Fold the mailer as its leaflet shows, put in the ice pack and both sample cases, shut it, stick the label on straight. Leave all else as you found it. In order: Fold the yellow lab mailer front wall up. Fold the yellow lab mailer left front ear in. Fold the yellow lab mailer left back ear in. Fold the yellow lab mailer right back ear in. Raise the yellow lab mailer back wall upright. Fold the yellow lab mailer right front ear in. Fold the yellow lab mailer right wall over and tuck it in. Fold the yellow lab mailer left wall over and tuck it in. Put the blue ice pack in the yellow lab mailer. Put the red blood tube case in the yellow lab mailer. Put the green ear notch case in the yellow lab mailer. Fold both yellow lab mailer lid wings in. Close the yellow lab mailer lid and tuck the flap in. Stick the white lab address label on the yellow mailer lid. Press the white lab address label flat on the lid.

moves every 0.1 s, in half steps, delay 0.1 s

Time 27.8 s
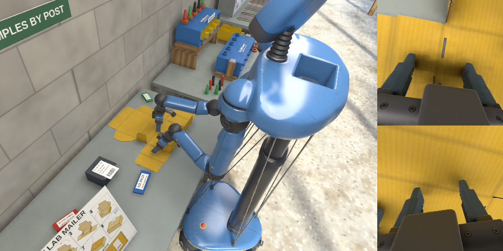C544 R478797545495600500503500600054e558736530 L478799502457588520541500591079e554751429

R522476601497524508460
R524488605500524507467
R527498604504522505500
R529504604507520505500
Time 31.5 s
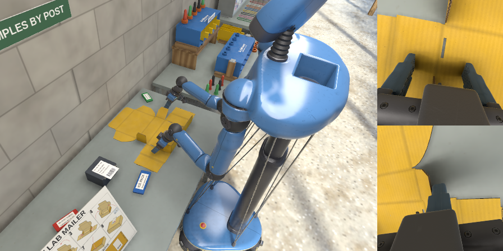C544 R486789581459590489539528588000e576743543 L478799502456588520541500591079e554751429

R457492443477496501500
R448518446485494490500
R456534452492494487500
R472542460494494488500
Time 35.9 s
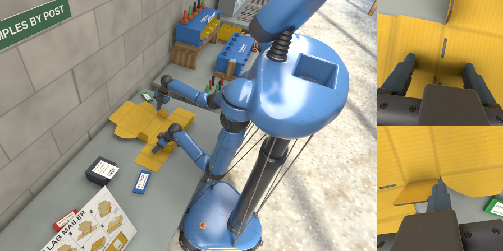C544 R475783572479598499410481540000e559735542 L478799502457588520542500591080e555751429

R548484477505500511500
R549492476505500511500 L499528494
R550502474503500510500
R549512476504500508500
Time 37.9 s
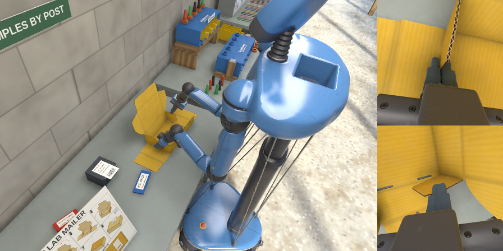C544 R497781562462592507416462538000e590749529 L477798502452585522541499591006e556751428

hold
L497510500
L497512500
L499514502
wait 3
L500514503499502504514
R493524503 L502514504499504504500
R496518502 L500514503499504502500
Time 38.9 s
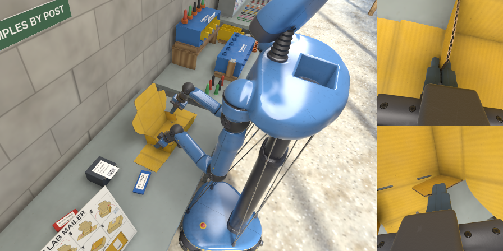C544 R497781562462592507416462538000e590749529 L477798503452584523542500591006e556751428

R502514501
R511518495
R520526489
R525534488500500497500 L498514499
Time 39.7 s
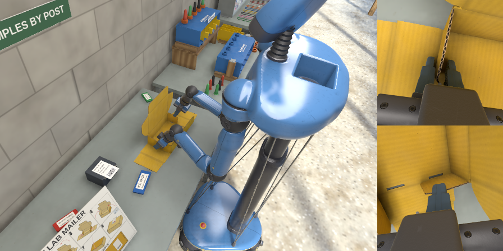C544 R502784559462592507416462538000e596750526 L477798503452585523544500590020e556751428

hold
L501510498
L503510500500500503500
hold
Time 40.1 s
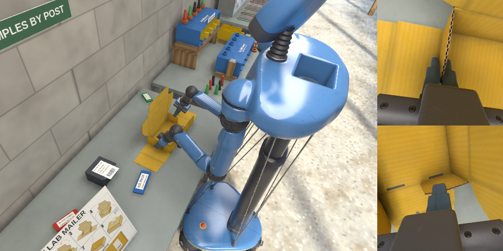C544 R502784559462592507416462538000e596750526 L477798503452585524544500590007e556751428

hold
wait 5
R504504501496508499500
R514494500492520501500
R518490505482544505500
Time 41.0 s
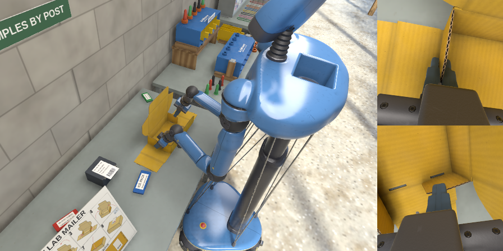C544 R503784559462592507418463543000e597750526 L477798503452585523544500590007e556751428

R525492510474566506500
R525498513468578507500
R524500515467582509500
R524502515467582509500
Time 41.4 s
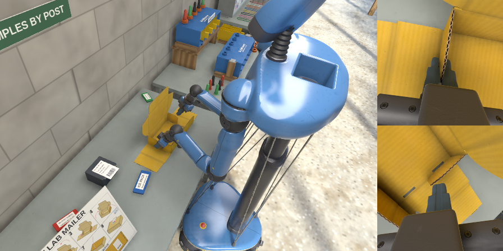C544 R509782561461592508452472583000e601751525 L477798503452585523544500590007e556751428

R524502515468582507500
R524500515468582507500
R524502515467582509500
R524502515467582509500
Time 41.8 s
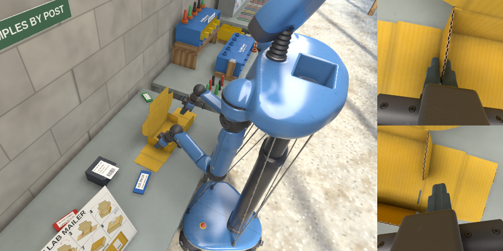C544 R514783564461592510512495599000e605751523 L477798503452585523544500590007e556751428

R524500515467582509500
R526502516468580507500
R528504515469570505500
R541514514474532502500
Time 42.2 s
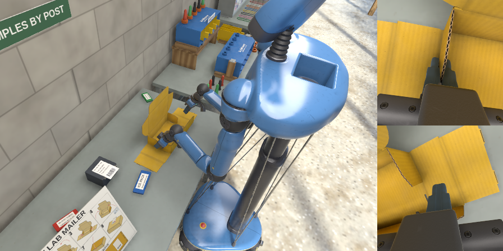C544 R520783567462592510566519573000e608751521 L477798503452585523544500590007e556751428

R556526515478488497500
R567536513482456495500
R570538508485442494500
R566530486489452495500
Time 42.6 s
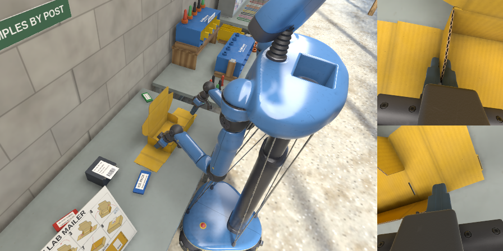C544 R533789570465593491557529577000e609751520 L477798503452585523544500590007e556751428

R555520460495470497500
R524510441498486499500
R492504435500496500500
R475502446502500501500
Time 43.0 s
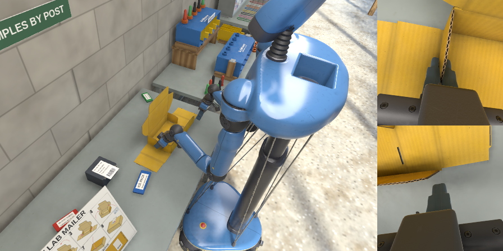C544 R542792561469593481541531586000e613750515 L477798503452585523544500590007e556751428

R473504466
R465508505498500499500
R454512534496498495500
R442508527496498492500
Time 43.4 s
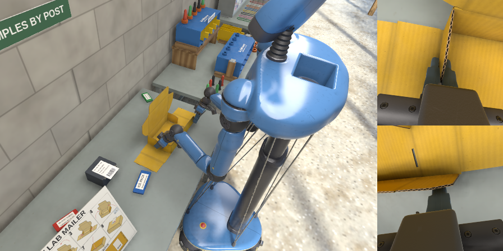C544 R535794557469593481541531586000e614750516 L477798503452585524544500590007e556751428

R432500506496498492500 L500510500
R420496488496496492500
R414494473496496492500
R435496457499498492500
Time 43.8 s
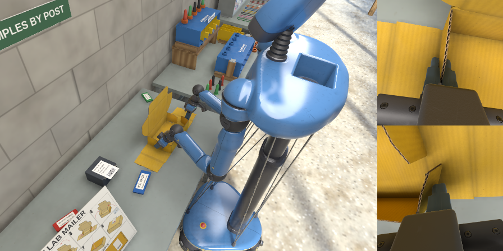C544 R519794557476594477541531586000e601750526 L477798503452585523543500590007e556751428

R467498443501498491500
R497498439504498491500
R515498447506498492500
R516500467503500495500
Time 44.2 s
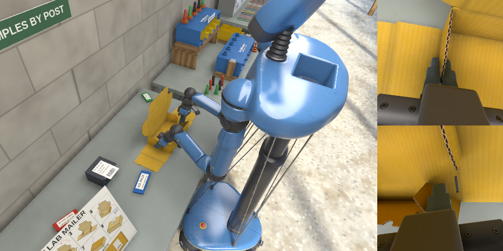C544 R514793545484596479542526587000e595750527 L477798503452585523544500590007e556751428

hold
R500502500500500500500
hold
hold
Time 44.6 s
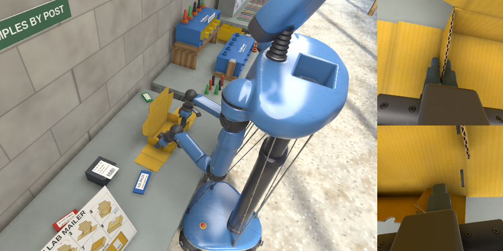C544 R515793542485597480542524587000e598750526 L477798503452585523544500590006e556751428

R488488516504502508500
R477472535507504517500
R479450551507508525500
R490438559508508527500
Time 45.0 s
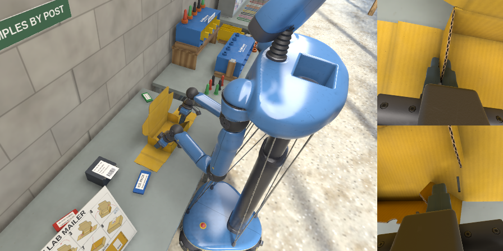C544 R513789547476596484542525587000e598750526 L477798503452585523544500590006e556751428

R508448555511506520500
R523470551514504508500
R524490571516500499500
R518504593516500492500
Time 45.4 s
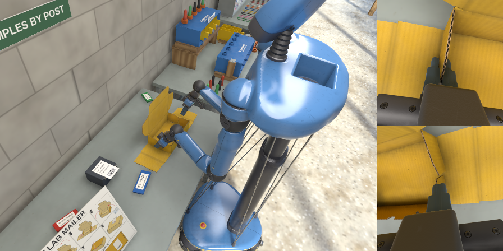C544 R515779560464593493542523588000e601750525 L477798503452585523544500590006e556751428

R510518607513498485500
R506530612511496481500
R510544610511494481500
R517552600512492479500
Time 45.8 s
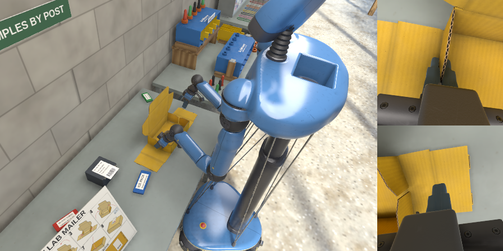C544 R518784583475597501542510590000e593749533 L477798503452585523544500590006e556751428

R520546580511492481500
R514534556509494487500
R506518529506496492500
R501506508
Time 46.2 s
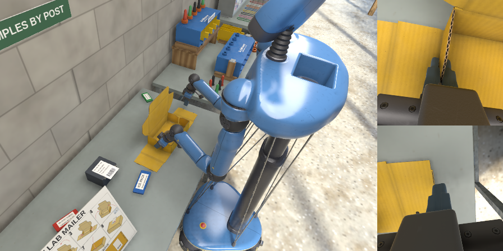C544 R521793599486599507537499593000e587747540 L477798503452585523544500590007e556751428

hold
hold
hold
hold
R500498500
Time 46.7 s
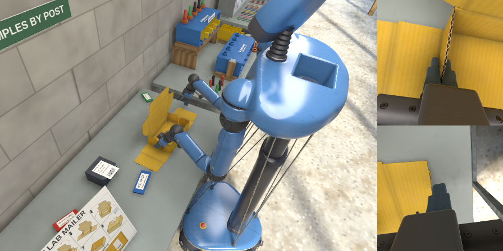C544 R521793599486599507537498593000e587747541 L477798503452585523544500590006e556751428

hold
hold
hold
R500508500498500496500
R500516500494500491500
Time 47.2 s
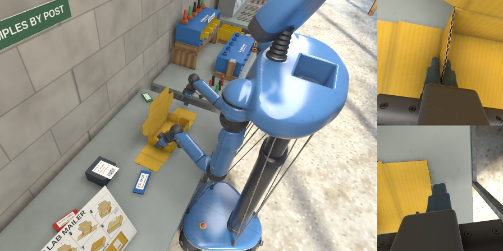C544 R521793599486599507537498593000e587747541 L477798503452585523544500590006e556751428

R500524500493502485500
R503530500493502485500
R503530500495500487500
R501526498495500489500
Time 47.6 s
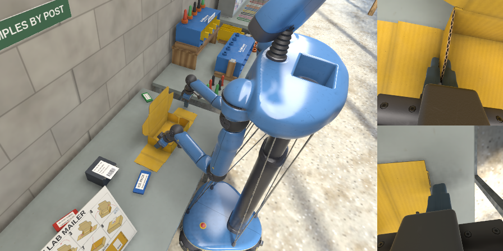C544 R522798599495600503538499593000e583745543 L477798503452585523544500590007e556751428

R498516499
R498510499
R494506491
R490504483
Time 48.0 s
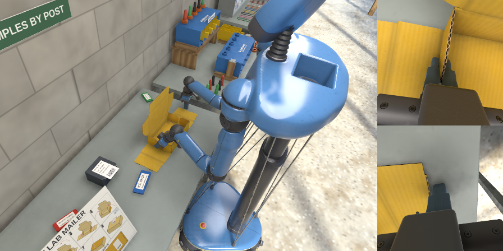C544 R522801599500600501538499593000e581744545 L477798503452585523544500590007e556751428

R490502483499500502500
R494500491498500506500
R496490492501500520500
R495480489501500533500
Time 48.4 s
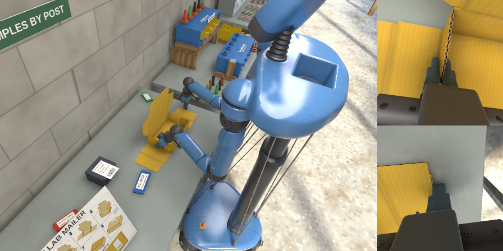C544 R521801597499600501538499593000e582745544 L477798503452585524544500590007e556751427

R494472484497504542500
R491466479492510546500
R486462471481510538500
R480458462472508526540
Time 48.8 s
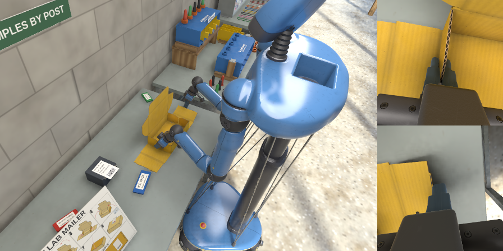C544 R520795595470596502541511591000e592748537 L477798503452585524544500590007e556751427

R476460451466504520540
R473472444467500516540
R480502462483500510540
R491530481500500503538
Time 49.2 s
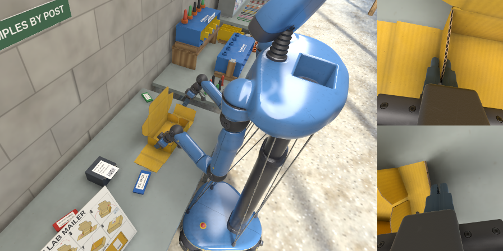C544 R516787586455588483541537583010e594749537 L477798503452585524544500590007e556751427

R500542497511500498500
R504536508517502497500
R504514508520502499500
R500490503520502502500
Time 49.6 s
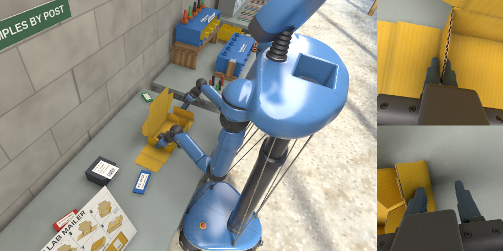C544 R516793585455588489542532585048e596749533 L477798503452585524544500590007e556751427

R494470491522504503500
R489456480522504503500
R483450468520502507500
R478452458514502508500
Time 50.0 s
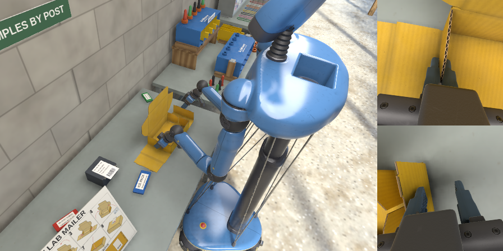C544 R515788583453588504543519588047e601750528 L477798503452584525545499589007e556751427

R474460450508502506500
R470470445
R468484441496498502500
R468496441492498504500
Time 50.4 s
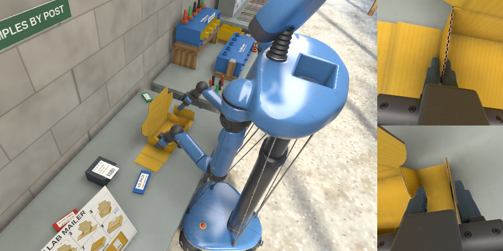C544 R510779573450586512544514589048e604751524 L477798503451584524544500590007e556751427

R469508444489500505500
R471516450489500505500
R482518470492500504500
R493516490496500502494
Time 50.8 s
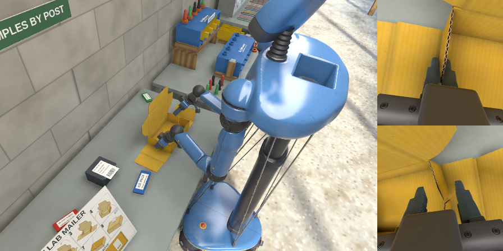C544 R504780560447585506543521588048e604751523 L477798503451584524544500590007e556751427

R495510494
R493504493
R494500491501500498500 L500512500
R496498492504500498494
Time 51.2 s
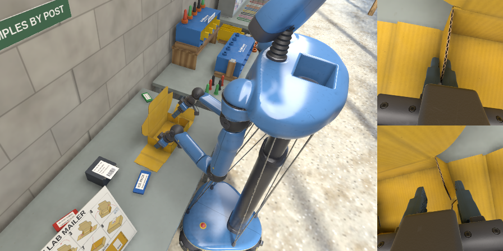C544 R503782558446584505543523587044e605751523 L477798503451584524544500590007e556751427

R495498497
R497500500500500500494
hold
R499502502500500500494
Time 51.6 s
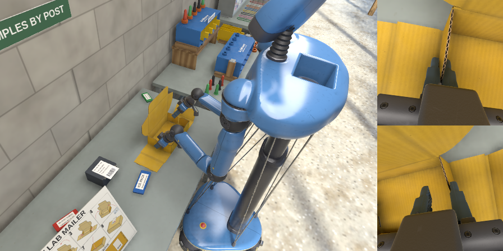C544 R502782557447584506543521588032e605751523 L477798503451584524544500590007e556751427

hold
hold
hold
R501482508498498499494
R509466521494498498500
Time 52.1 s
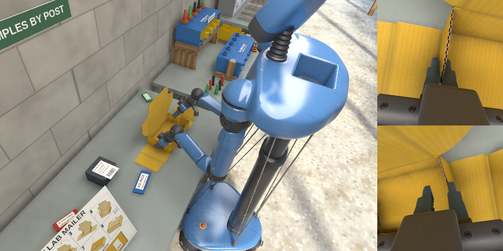C544 R502782557447584506543521588026e605751523 L477798503451584524544500590007e556751427

R524466553487498498494
R537476583479496495500
R545488600476496495495
R548500602475496497500
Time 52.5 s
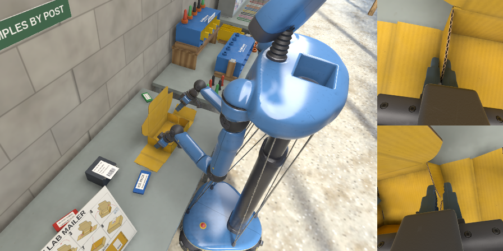C544 R507775567448586497542528586014e600750527 L477798503451584524544500590007e556751427

R549516601474496499497
R548532592476496500500
R533558565483498500500
R513580531489498502500
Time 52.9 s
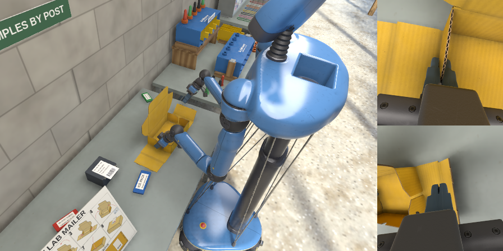C544 R518778589449583478539545581001e594748539 L477798503451584524544500590007e556751427

R493580495493500503500
R482566473497500500500
R480546466
R482530470
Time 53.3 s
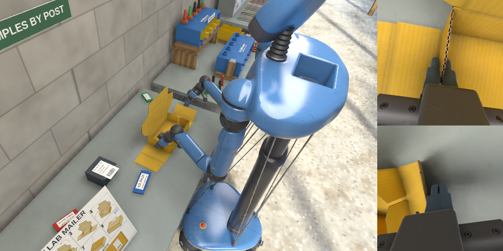C544 R518794590448581472537550578001e594748541 L477798503451584524544500590007e556751427

R478518465
R477508459
R483492468503502502500
R490474483507504505500
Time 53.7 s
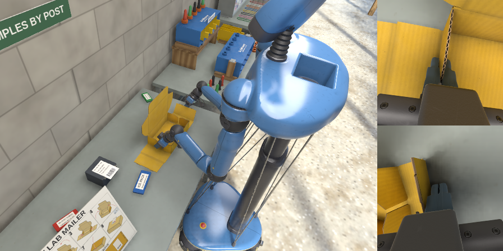C544 R514798582449581473538550578001e595749537 L477798503451584524544500590007e556751427

R492464487509506504500
R490462483511506505520
R487458476510506510500
R485458470508506510500
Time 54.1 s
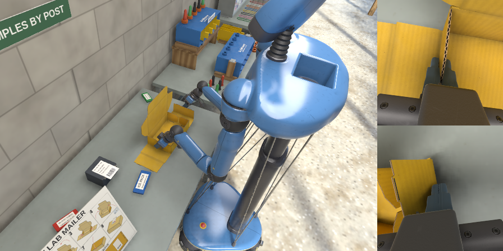C544 R513792579445581481539545580000e598750531 L477798503452584526545498589007e557751427

R485466470507504507500
R487478476505502506500
R492490487502502504500
hold
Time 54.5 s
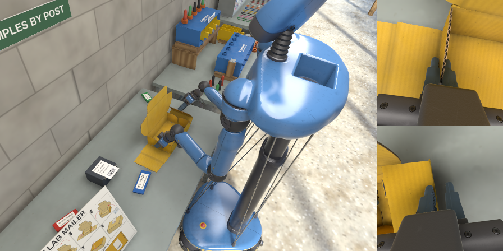C544 R510784574439579489540542581020e602750526 L477798503451584524544500590007e556751427

hold
hold
R486496478
R476488458500498500500
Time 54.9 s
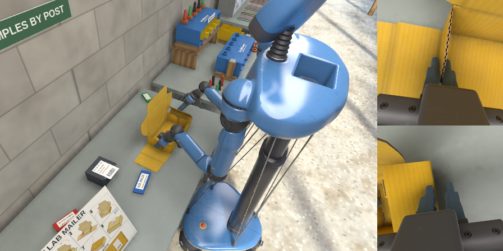C544 R510783573439578489540542581020e603751525 L477798503451584524544500590007e556751427

R473490452
R473496454
R478504462
R482510470500498497506
